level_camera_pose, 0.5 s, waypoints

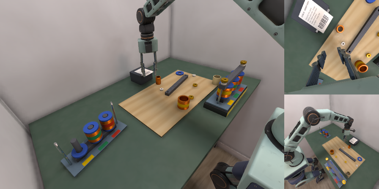R 10 340 704, -1 100 0, 100 1 7, 48. Base. Camera 1276, -5 57 82, 100 9 0
R503585426499600500600501507048 B500500500

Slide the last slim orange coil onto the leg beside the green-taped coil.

R516592445500600500600500509048
